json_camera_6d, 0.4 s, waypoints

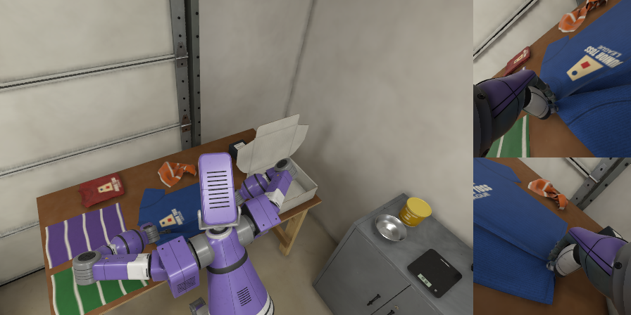R -78 283 1640, -8 71 70, -50 -64 58, 0, tips 16 44 122, 20 57 125, 5 56 124, -12 53 122. L -442 416 1467, -8 71 70, 50 63 -59, 0, tips 17 -42 123, 22 -57 126, 5 -56 124, -12 -51 122. Base. Camera 1390, 8 -71 -70
{"right": {"position": [-0.078, 0.283, 1.640], "rotation": [-0.860, 0.311, -0.404, -0.504, -0.637, 0.583], "gripper": 0.000, "thumb": [0.016, 0.044, 0.122], "index": [0.020, 0.057, 0.125], "middle": [0.005, 0.056, 0.124], "ring": [-0.012, 0.053, 0.122]}, "left": {"position": [-0.442, 0.416, 1.467], "rotation": [0.860, -0.307, 0.407, 0.504, 0.633, -0.588], "gripper": 0.000, "thumb": [0.017, -0.042, 0.123], "index": [0.022, -0.057, 0.126], "middle": [0.005, -0.056, 0.124], "ring": [-0.012, -0.051, 0.122]}, "base": [0.000, 0.000, 0.000]}

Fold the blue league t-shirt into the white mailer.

{"right": {"position": [-0.075, 0.248, 1.609], "rotation": [-0.856, 0.314, -0.410, -0.511, -0.633, 0.582], "gripper": 0.000, "thumb": [0.020, 0.075, 0.104], "index": [0.020, 0.034, 0.115], "middle": [0.004, 0.046, 0.119], "ring": [-0.012, 0.052, 0.122]}, "left": {"position": [-0.440, 0.382, 1.436], "rotation": [0.859, -0.310, 0.408, 0.506, 0.633, -0.586], "gripper": 0.000, "thumb": [0.020, -0.076, 0.103], "index": [0.019, -0.033, 0.114], "middle": [0.005, -0.044, 0.119], "ring": [-0.012, -0.051, 0.122]}, "base": [0.000, 0.000, 0.000]}
